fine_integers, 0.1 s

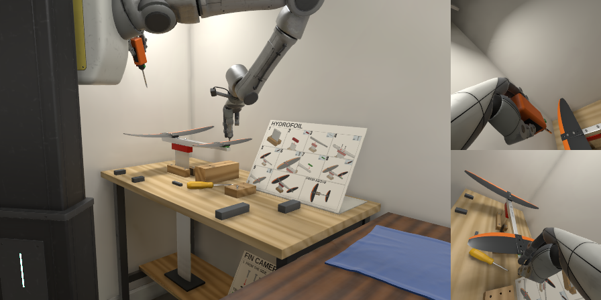R 457 -380 227, 5 1 -100, 96 26 5, 3, tips 17 41 135, 26 58 136, 7 61 136, -11 44 69. L 633 35 550, 39 -9 -92, -82 42 -39, 36, tips 14 -25 134, 26 -76 136, 7 -77 136, -12 -68 132. Base. Camera -829 -554 391, 97 14 -17, 15 -99 0
45669,-38036,22660,18847,24710,640,298,1682,4051,13483,2553,5833,13607,712,6105,13555,-1078,4375,6857,63310,3473,55035,-14897,24000,-4184,3566,1439,-2490,13366,2562,-7644,13601,703,-7706,13551,-1216,-6839,13160,0,0,0

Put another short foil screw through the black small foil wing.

50895,-36277,22832,18835,24719,622,0,1676,4330,13414,2522,5730,13573,708,5968,13495,-1080,4376,6850,63490,3441,55028,-14898,24007,-4189,2057,2232,-6155,11982,2349,-5681,12997,623,-6075,12944,-1217,-6907,13181,3,-3,-3
